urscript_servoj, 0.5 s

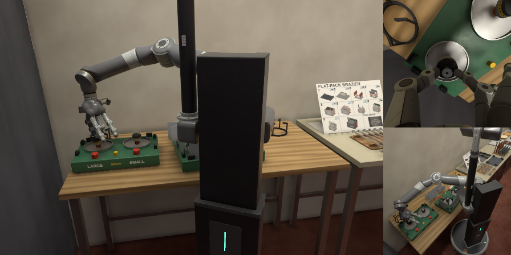R joints -64 75 53 55 -79 85 -166, 117 725 141, 0 -1 -100, -37 -93 0, 32, tips 0 -29 176, 30 125 157, 0 26 178, -30 116 164. Torso joints 908. Base. Camera -921 -193 656, 87 35 -36, 36 -93 -3
servoj([-1.1124, 1.3037, 0.9264, 0.9587, -1.3815, 1.4813, -2.8891])
rq_move(202)
set_thumb([0.000, -0.029, 0.176])
set_index([0.030, 0.125, 0.157])
set_middle([0.000, 0.026, 0.178])
set_ring([-0.030, 0.116, 0.164])
set_torso([0.908])
set_base([0.000, 0.000, 0.0000])

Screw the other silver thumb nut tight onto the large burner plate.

servoj([-1.1119, 1.3028, 0.9261, 0.9628, -1.3807, 1.4788, -2.8842])
rq_move(241)
set_thumb([0.000, -0.021, 0.174])
set_index([0.030, 0.123, 0.158])
set_middle([0.000, 0.017, 0.176])
set_ring([-0.030, 0.123, 0.158])
set_base([0.000, 0.000, 0.0002])
